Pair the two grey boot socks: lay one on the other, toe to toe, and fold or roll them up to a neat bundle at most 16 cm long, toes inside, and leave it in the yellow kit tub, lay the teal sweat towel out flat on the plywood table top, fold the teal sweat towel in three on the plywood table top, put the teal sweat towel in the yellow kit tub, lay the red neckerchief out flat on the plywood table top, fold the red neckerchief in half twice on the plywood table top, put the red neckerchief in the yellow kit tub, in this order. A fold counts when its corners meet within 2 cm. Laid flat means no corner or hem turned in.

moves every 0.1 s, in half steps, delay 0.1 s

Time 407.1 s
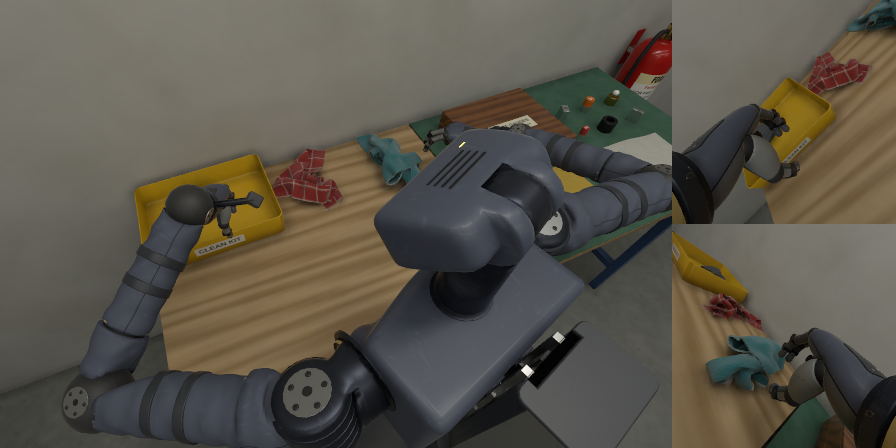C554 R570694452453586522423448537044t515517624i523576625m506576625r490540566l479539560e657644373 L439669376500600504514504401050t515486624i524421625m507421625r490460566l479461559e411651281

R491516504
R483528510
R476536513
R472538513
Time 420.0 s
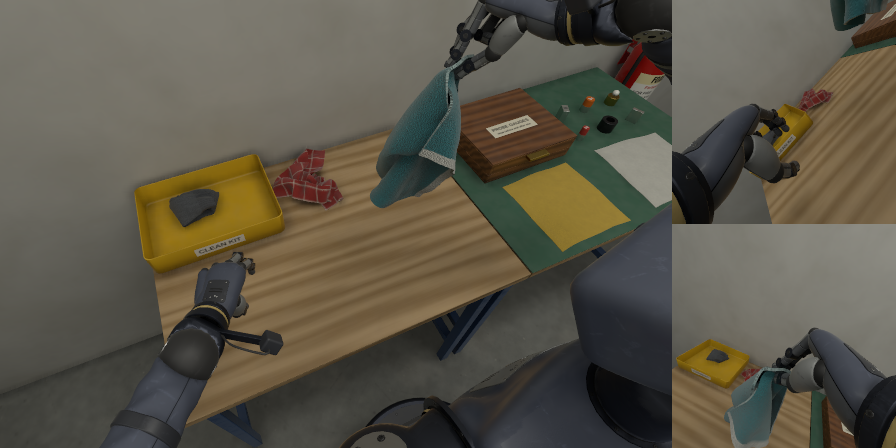C554 R543576375450586512460465585000t513534626i525548625m506551627r490543556l478542551e641589369 L457659329501593538498538407050t515486624i524421625m507421625r490460566l479461559e438607213

hold
hold
hold
hold
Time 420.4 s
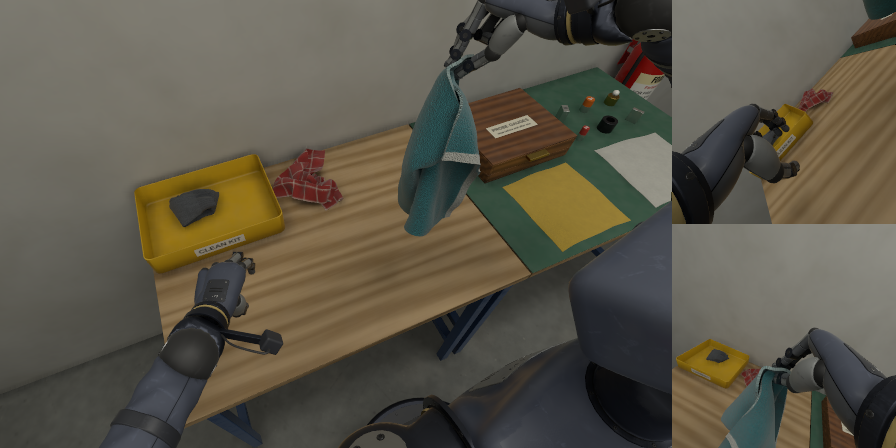C554 R543577376450586512460465585000t513534626i525547625m506551627r490543556l478542551e641589369 L456660330501593537498537407050t515486624i524421625m507421625r490460566l479461559e438607213

hold
hold
hold
hold
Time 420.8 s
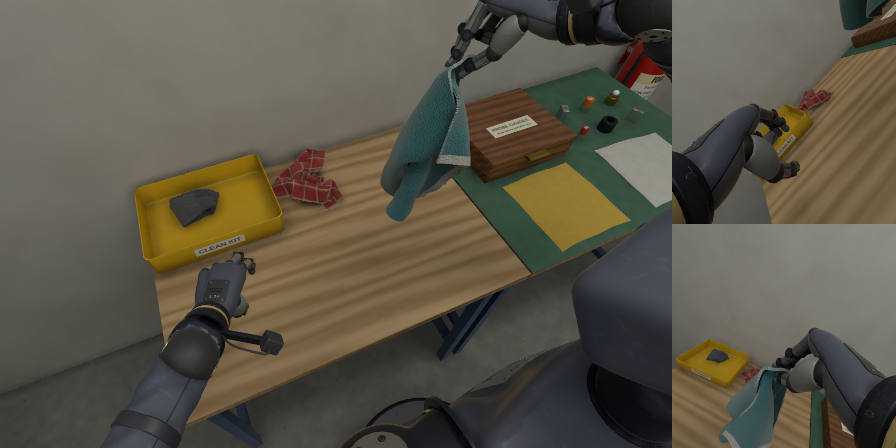C554 R543576376450586512460465585000t513534626i525547625m506551627r490543556l478542551e641589369 L456659330501593537498537407050t515486624i524421625m507421625r490460566l479461559e438607213

hold
hold
hold
hold
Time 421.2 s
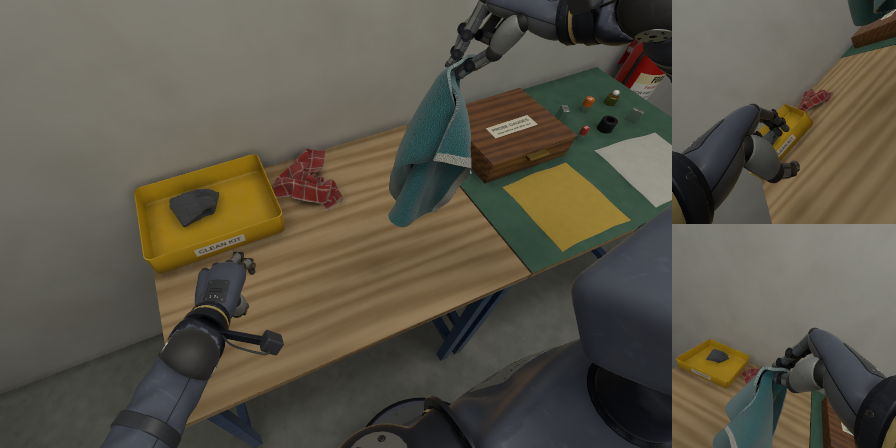C554 R543576375450586512460465585000t513534626i525547625m506551627r490543556l478542551e641589369 L456659330501593537498537407050t515486624i524421625m507421625r490460566l479461559e438607213

hold
hold
hold
hold
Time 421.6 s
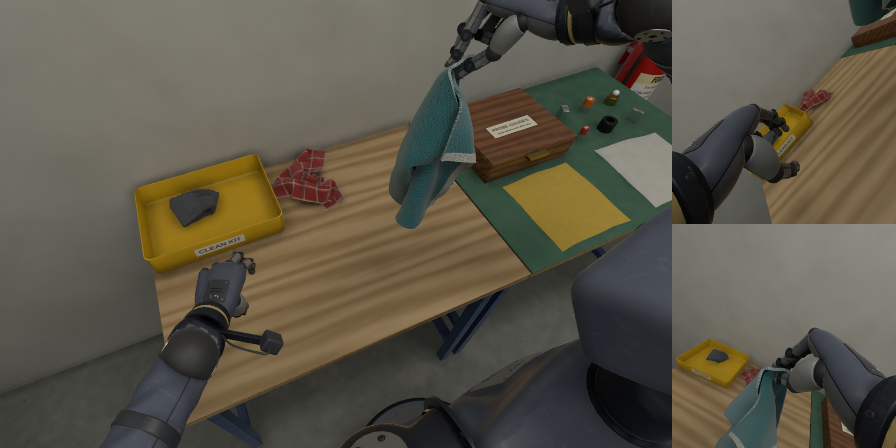C554 R543576375450586512460465585000t513534626i525547625m506551627r490543556l478542551e641589369 L456659330501593537498537407050t515486624i524421625m507421625r490460566l479461559e438607213

hold
hold
hold
hold
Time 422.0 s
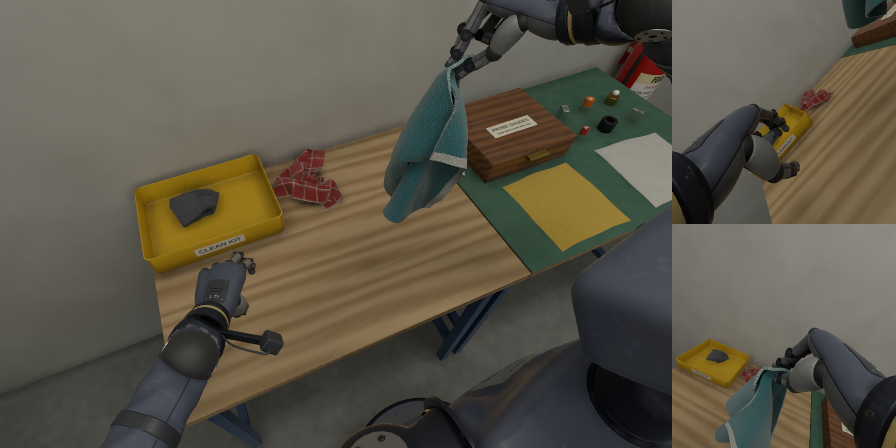C554 R543576375450586512460465585000t513534626i525547625m506551627r490543556l478542551e641589369 L456659330501593537498537407050t515486624i524421625m507421625r490460566l479461559e438607213

hold
hold
hold
hold
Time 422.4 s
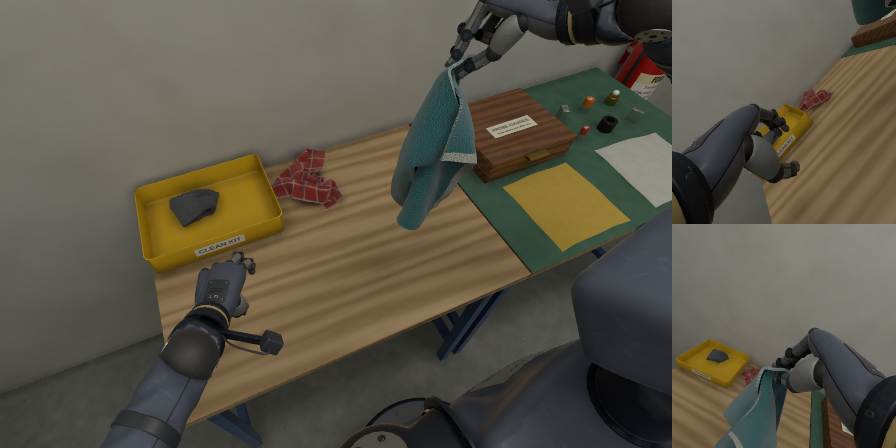C554 R543576375450586512460465585000t513534626i525547625m506551627r490543556l478542551e641589369 L456659330501593537498537407050t515486624i524421625m507421625r490460566l479461559e438607213

hold
hold
hold
hold
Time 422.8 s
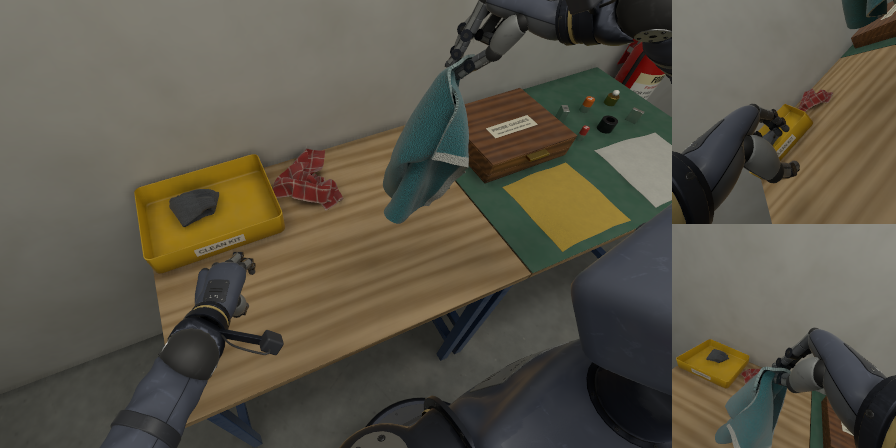C554 R543576375450586512460465585000t513534626i525547625m506551627r490543556l478542551e641589369 L456659330501593537498537407050t515486624i524421625m507421625r490460566l479461559e438607213

hold
hold
hold
hold
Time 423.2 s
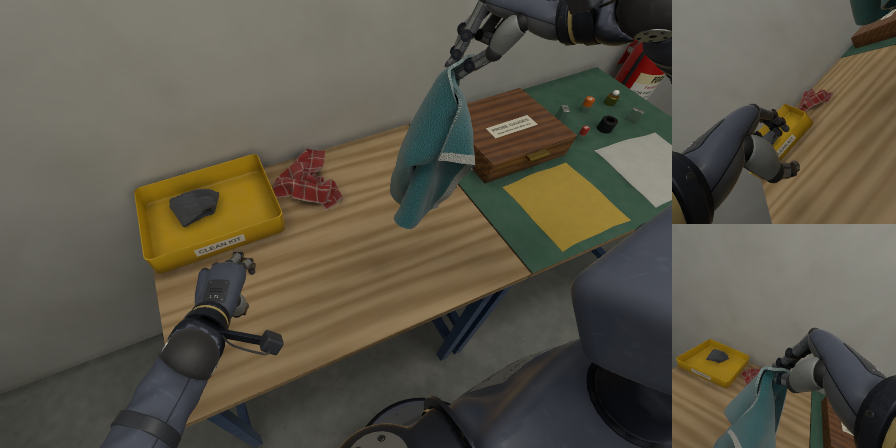C554 R543576375450586512460465585000t513534626i525547625m506551627r490543556l478542551e641589369 L456659330501593537498537407050t515486624i524421625m507421625r490460566l479461559e438607213

hold
hold
hold
hold
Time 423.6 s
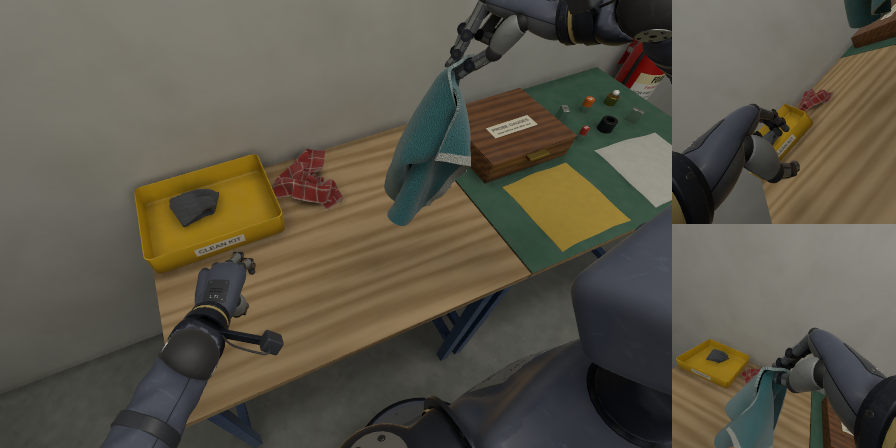C554 R543576375450586512460465585000t513534626i525547625m506551627r490543556l478542551e641589369 L456659330501593537498537407050t515486624i524421625m507421625r490460566l479461559e438607213

hold
hold
hold
hold
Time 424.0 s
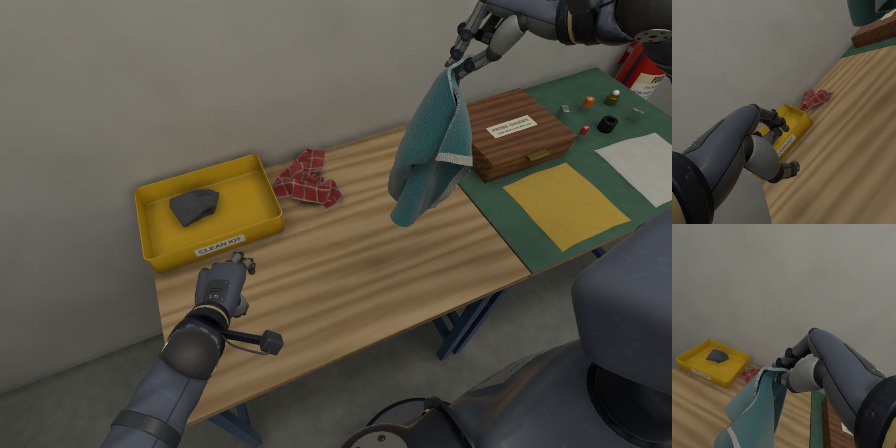C554 R543576375450586512460465585000t513534626i525547625m506551627r490543556l478542551e641589369 L456659330501593537498537407050t515486624i524421625m507421625r490460566l479461559e438607213

hold
hold
hold
hold
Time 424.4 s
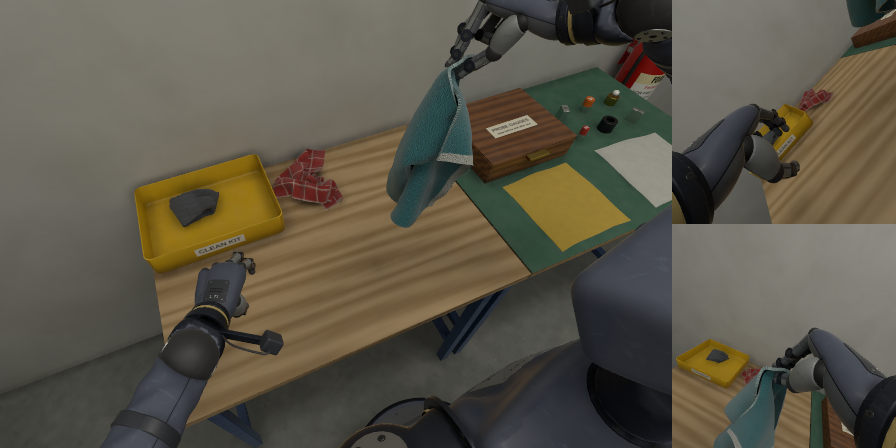C554 R543576375450586512460465585000t513534626i525547625m506551627r490543556l478542551e641589369 L456659330501593537498537407050t515486624i524421625m507421625r490460566l479461559e438607213

hold
hold
hold
hold
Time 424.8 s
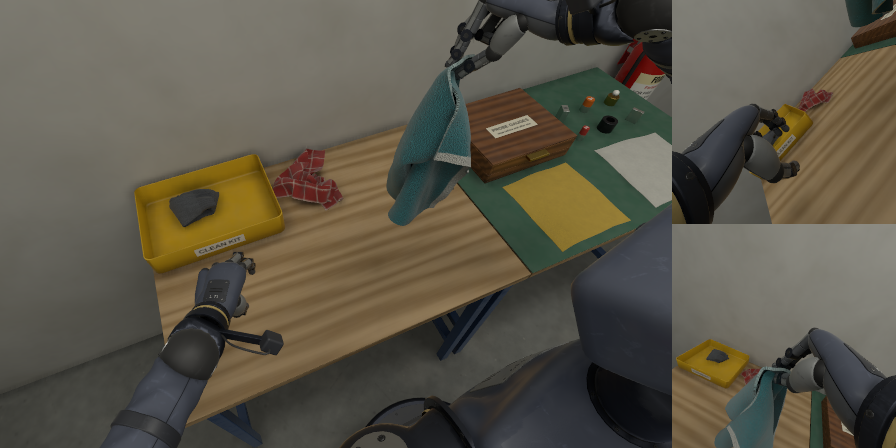C554 R543576375450586512460465585000t513534626i525548625m506551627r490543556l478542551e641589369 L456659330501593537498537407050t515486624i524421625m507421625r490460566l479461559e438607213

hold
hold
hold
hold
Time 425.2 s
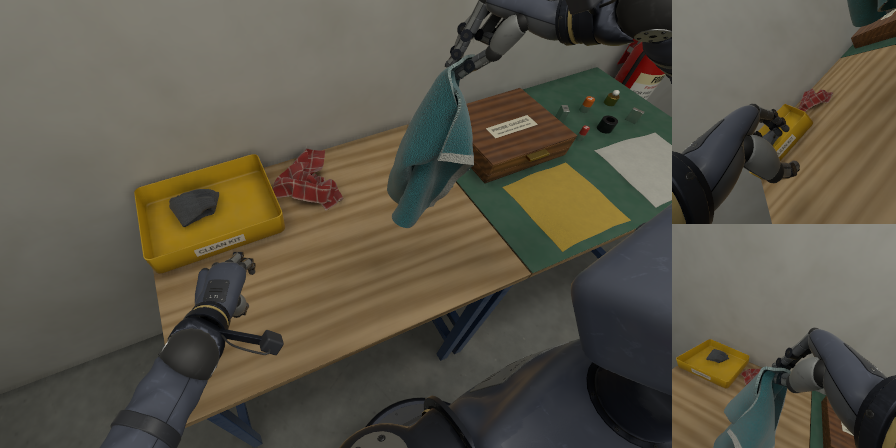C554 R543576375450586512460465585000t513534626i525548625m506551627r490543556l478542551e641589369 L456659330501593537498537407050t515486624i524421625m507421625r490460566l479461559e438607213

R498502501 L500498502499500496500t500495500i500504500m500505500
R495504503 L501496504498502493500t500494500i500505500
R490508506 L502492509497502487500i500505500m500505500
R485512509 L501490513496502483500t500499500i500501500m500501500
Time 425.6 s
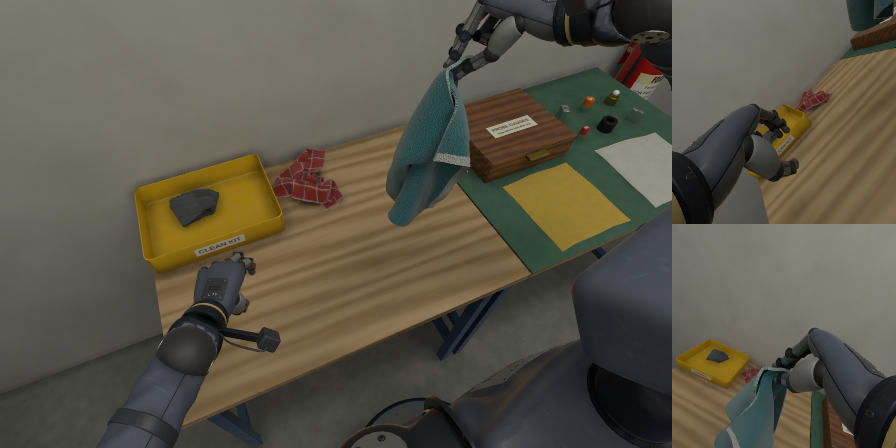C554 R542577376450586512460465585000t513534626i525548625m506551627r490543556l478542551e641589369 L457659331507593536499536407040t515481624i524425625m507426625r490460566l479461559e438608214

R478518513 L500486516496504476500t500495499i500502500m500503499r500500499l500500499
R476520514 L501484519493506469500t500499500i500501500m500501500r499500500l500500501
R473522516 L501482519492506467500t500494499i500504499m500504499r500500499l500499499
R471524515 L503482521492506465500t499500500i500501500m500501500r500500501l500500501
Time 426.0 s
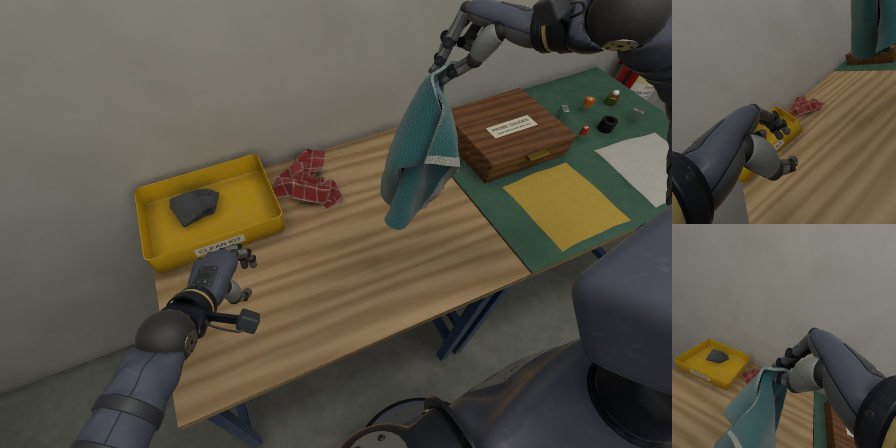C554 R537582379450586512460465585000t513534626i525548625m506551627r490543556l478542551e638591371 L458655334527591531502532405035t516478624i524428625m507428625r490460566l478461559e436611217

R471524515 L503480521494504466500t500495499i500503500m500503499r500500499l501500499
R473524516 L503482521492504465500t500503501i500499501m500499501r500500501l500500501
R473524516 L503482521492506465500
R473524516 L505482522492506465500
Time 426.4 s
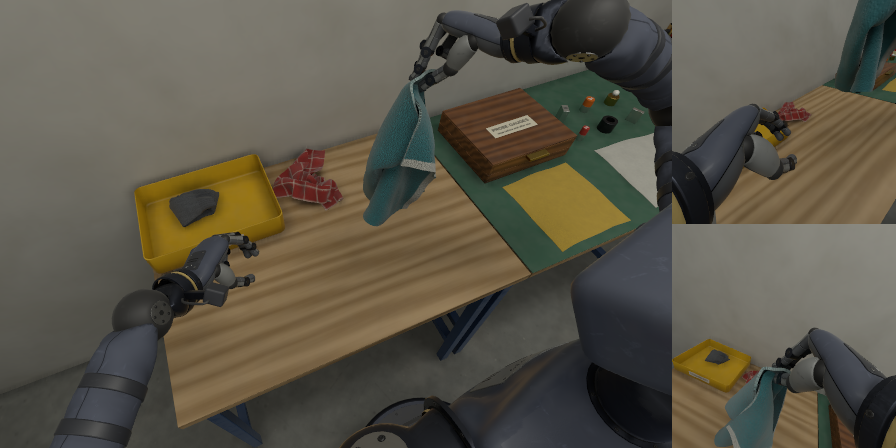C554 R531587382450586512460465585000t513534626i525548625m506551627r490543556l478542551e634594373 L459651339550583525506526404034t515478624i524428626m507429625r490460566l478461560e433617224

R473522516 L503482521492506465500
R473522516 L503484521492506465500
R471524515 L505484522494506466500
R471524515 L506484524494506467500
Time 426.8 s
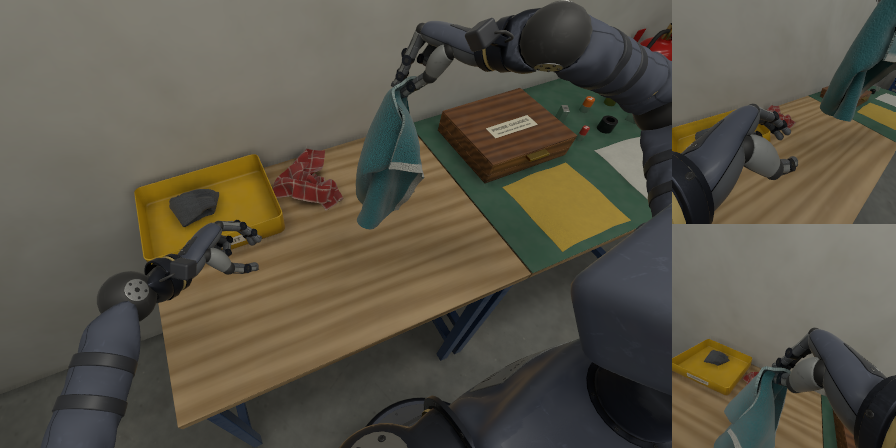C554 R525592386450586512460465585000t513534626i525548625m506551627r490543556l478542551e630596374 L461647343571568518507519402036t515479625i524428626m507428626r490460566l478461560e432623231

R473522516 L510482527492506467500
R475522516 L516478533492504465500
R476520514 L527476540492504465500
R478520513e487504503 L538472547492506467500
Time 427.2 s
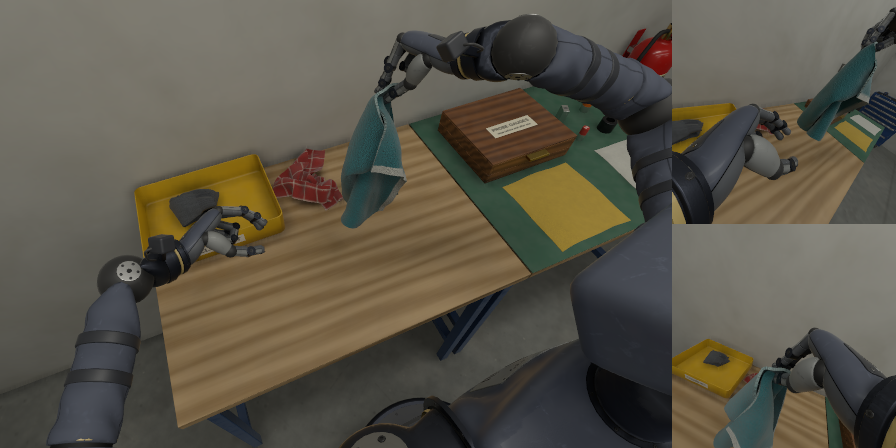C554 R519597389450586512460465585000t513534626i525548625m506551627r490543556l478542551e625599376 L465642350587549512507511401036t515479625i524428626m507428626r490460566l478461560e431629241

R478520513 L548468555492506467500
R480518513 L556466564494504467500
R481518512 L560464565494504467500e508522574
R481516510 L558464562493504469500
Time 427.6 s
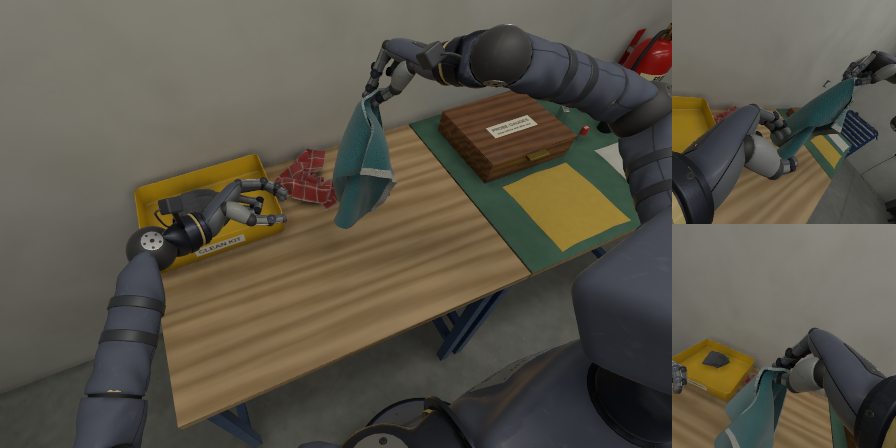C554 R514601392450586512460465585000t513534626i525548625m506551627r490543556l478542551e622600376 L476634363596526506505505400036t515479625i524428626m507428626r490460566l478461560e432636257

R485512511 L548468554494504474500
R488510507 L541474541495502478500e518528552
R491506504 L529482530498500485500e515524537
R494504500 L520488519498500491500
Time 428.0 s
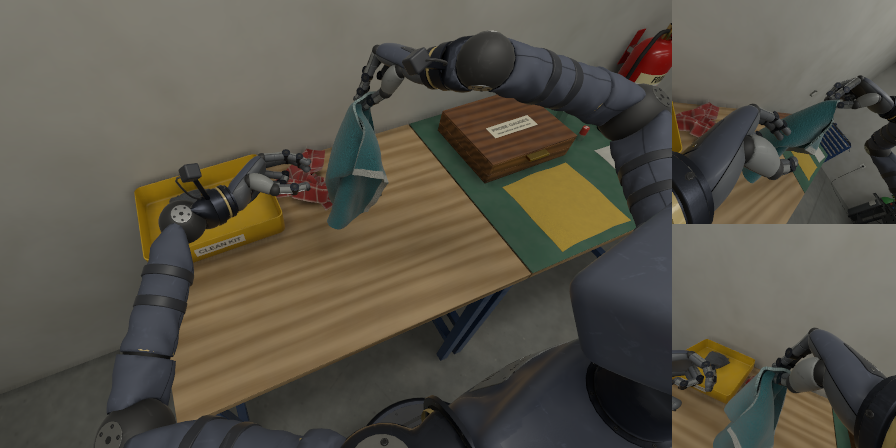C554 R511604394450586512460465585000t513534626i525548625m506551627r490543556l478542551e620602377 L485628372599511503503501400036t515479625i524428626m507428626r490460566l478461560e435640268

L508494508499500496500
R500500500
hold
hold
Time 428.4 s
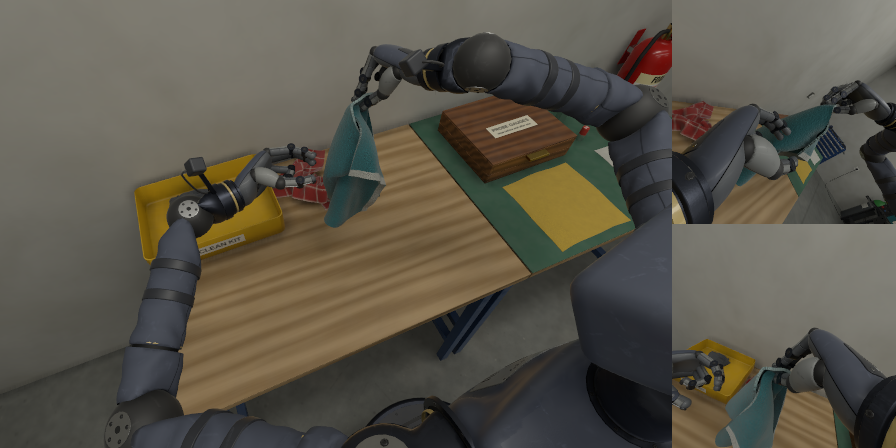C554 R511604394450586512460465585000t513534626i525548625m506551627r490543556l478542551e620602377 L486627373600509503503500400036t515479625i524428626m507428626r490460566l478461560e436641269

hold
hold
hold
hold
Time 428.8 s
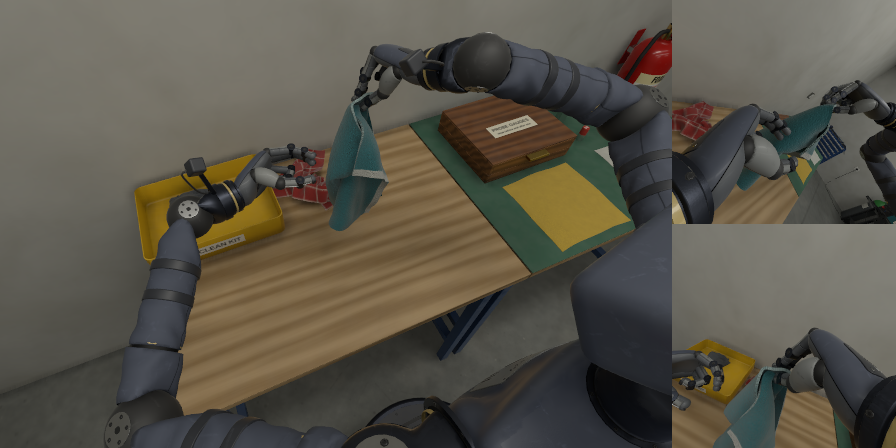C554 R511604394450586512460465585000t513534626i525548625m506551627r490543556l478542551e620602377 L486627373600509503503500400036t515479625i524428626m507428626r490460566l478461560e436641269

hold
hold
hold
hold
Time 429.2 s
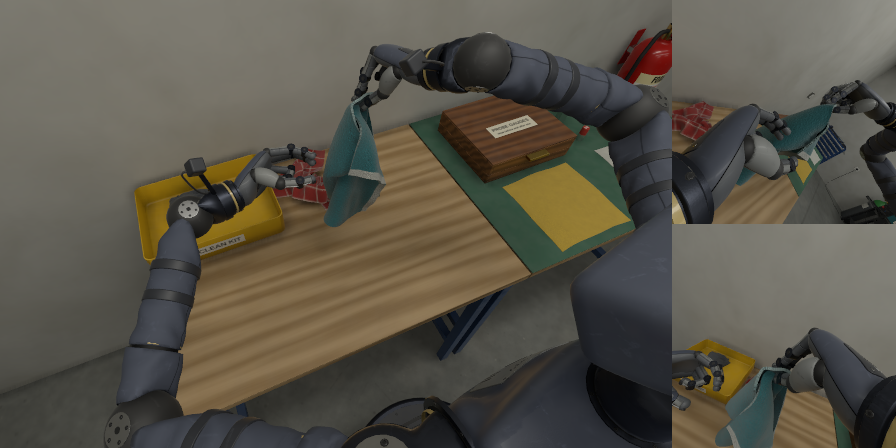C554 R511604394450586512460465585000t513534626i525548625m506551627r490543556l478542551e620602377 L486627373600509503503500400036t515479625i524428626m507428626r490460566l478461560e436641269

hold
hold
L511498497t500496500i500504500m500503500
L524498494t500495499i500503499m500503499r500500499l501500499
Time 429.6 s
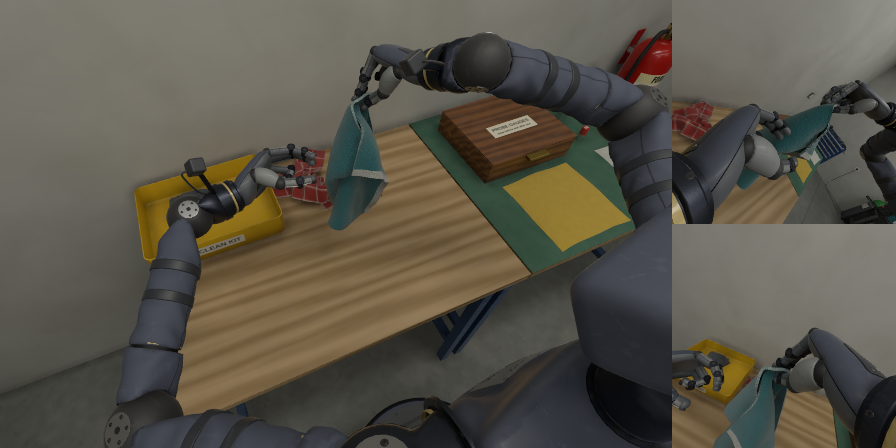C554 R511604394450586512460465585000t513534626i525548625m506551627r490543556l478542551e620602377 L487627373600509503503500400034t515478625i524429626m507429626r490460566l478461560e436641269

L541500492500498500500t500497500i500503500m500503500l501500500
L556500490500496500500t500496499i500502499m500502499
L562500491500496500500t499500500i500501500m500501500
L562502493
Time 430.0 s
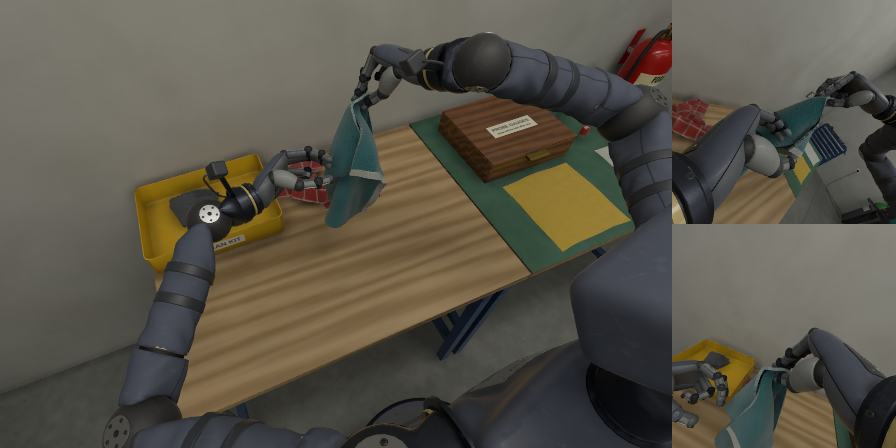C554 R511604394450586512460465585000t513534626i525548625m506551627r490543556l478542551e620602377 L498627371599509505505500400026t515473624i524432625m507432625r490460566l479461560e435641268

L556502498t500501501
L549504500
L537502501
L525502500t500495500i500503500m500504500
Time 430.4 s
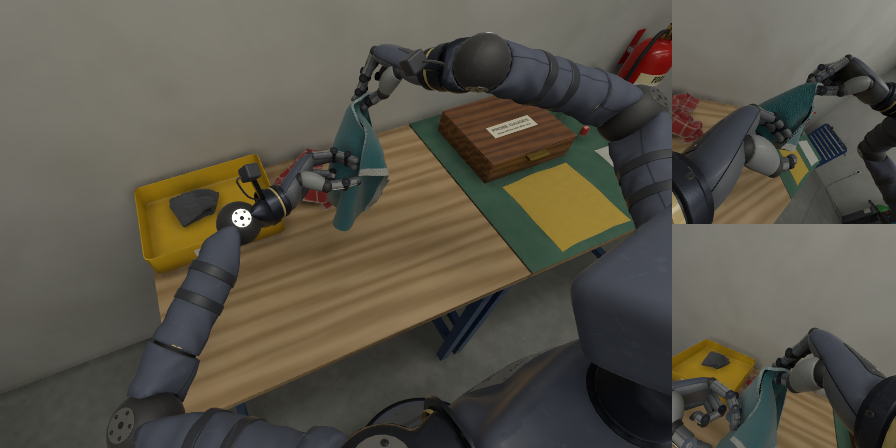C554 R511604394450586512460465585000t513534626i525548625m506551627r490543556l478542551e620602377 L508628371599509505505500400027t515475625i524432625m507432625r490460566l479461560e436641270

L512500503t500494499i500504500m500505500
L503500505t500494499i500504500m500505500
L499500506t500495500i500504500m500505500
L499500506i500504500m500505500
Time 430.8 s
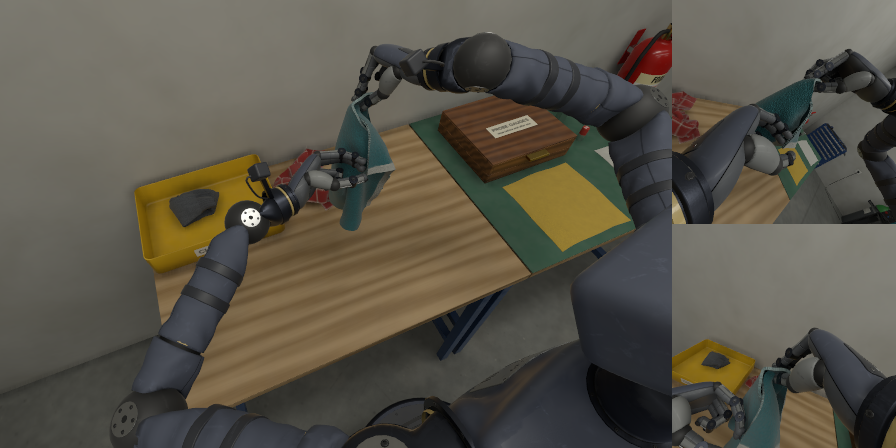C554 R511604394450586512460465585000t513534626i525547625m506551627r490543556l478542551e620602377 L510628372599509505505500400015t515468624i524437625m507438625r490460566l479461560e437641272

L501500504t500497500i500504500m500505500
L501500504t500496500i500504500m500505500
L501500504t500496500i500504500m500505500
L501498504t500496500i500505500m500505500
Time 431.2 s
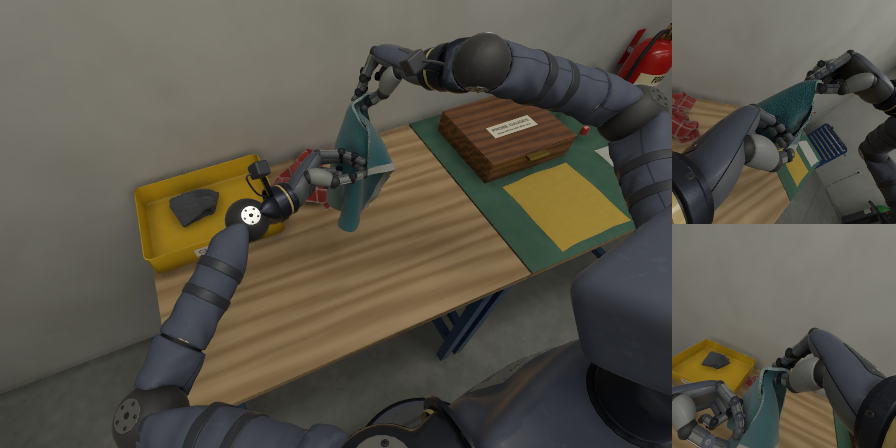C554 R511604394450586512460465585000t513534626i525548625m506551627r490543556l478542551e620602377 L509628373599509505505500400005t515463624i524442625m507445625r490460566l479461560e437642273

L500500506t500495500i500505500m500505500
Lt500495500i500505500m500505500
L500500502t500495500i500505500m500505500
Lt500494500i500505500m500505500
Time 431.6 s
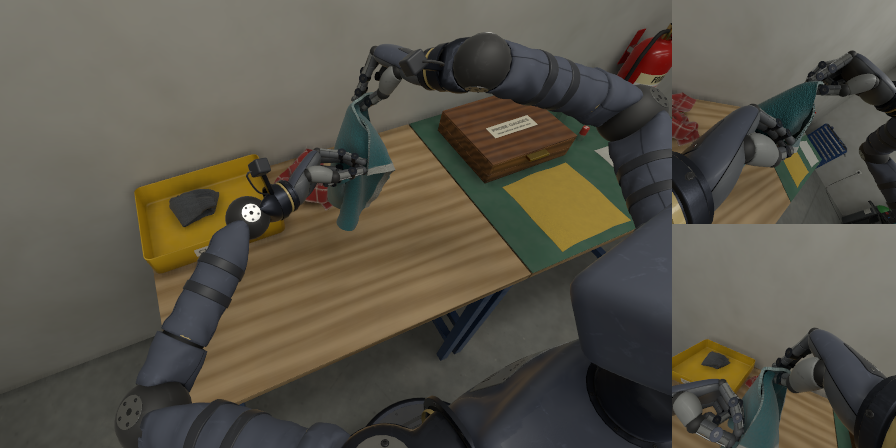C554 R511604394450586512460465585000t513534626i525548625m506551627r490543556l478542551e620602377 L509628374599509505505500400000t515459625i524448626m507450626r490460566l479461560e437642274

Li500506499
Li499502499m499504498
Lt500490497i498506498m499506497r500500499l500500499
Lt501483494i497507497m498508495r500500497l500500497
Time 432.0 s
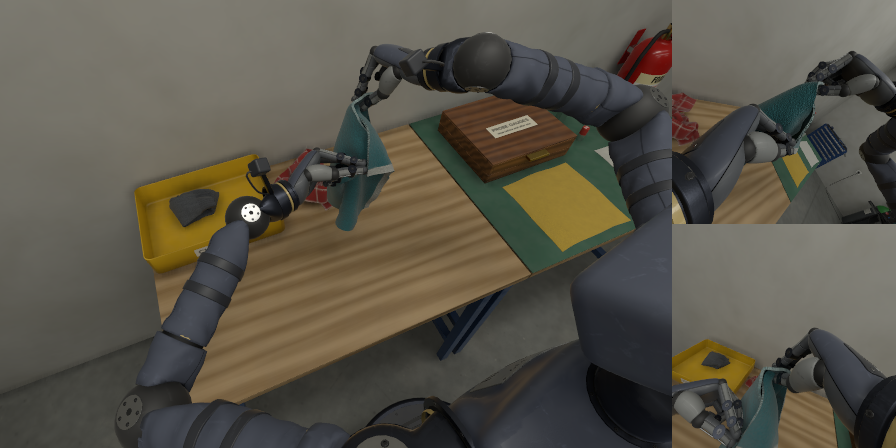C554 R511604394450586512460465585000t513534626i525548625m506551627r490543556l478542551e620602377 L509628374599509505505500400000t515459626i524452625m507451627r490460565l479461559e437642274

Lt501479493i497508497m498509495
Lm499509495r500500497l501500497
Lr500500497
Ll501499498
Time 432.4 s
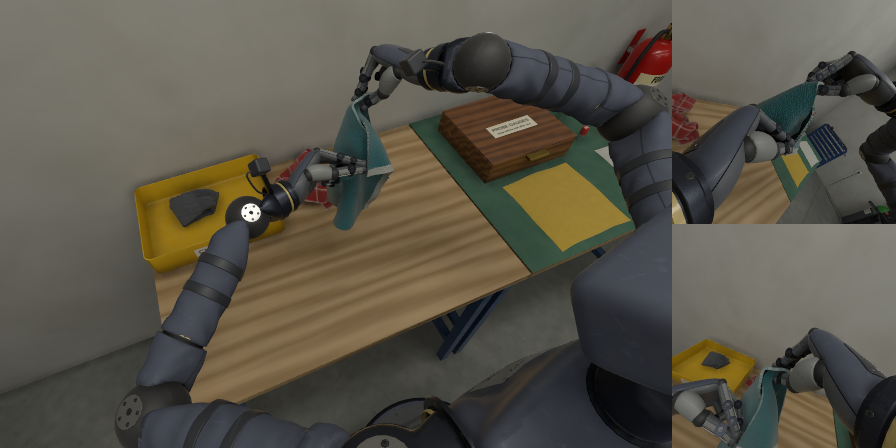C554 R511604394450586512460465585000t513534626i525548625m506551627r490543556l478542551e620602377 L509628374599509505505500400000t515457626i523451625m507452626r490460562l479461556e437642274

Lr500500497l500500498
Ll500500498
Lr500499497l500500498
Ll500499498
